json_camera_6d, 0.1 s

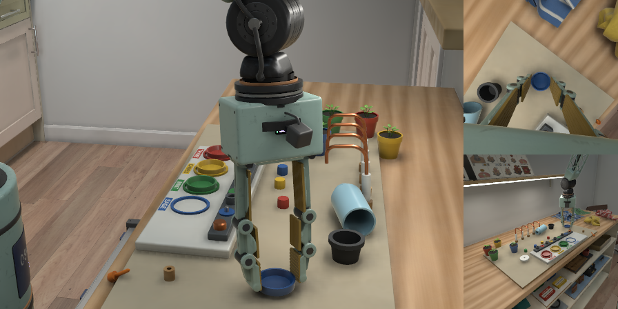R 62 157 961, 5 97 25, -95 13 -30, 54. Base. Camera 1412, -1 -93 -37
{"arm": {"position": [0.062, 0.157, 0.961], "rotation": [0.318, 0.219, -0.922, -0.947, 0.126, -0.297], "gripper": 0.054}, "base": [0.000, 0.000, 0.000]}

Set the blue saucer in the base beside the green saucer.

{"arm": {"position": [0.049, 0.128, 0.974], "rotation": [0.319, 0.218, -0.923, -0.946, 0.128, -0.297], "gripper": 0.048}, "base": [0.000, 0.000, 0.000]}
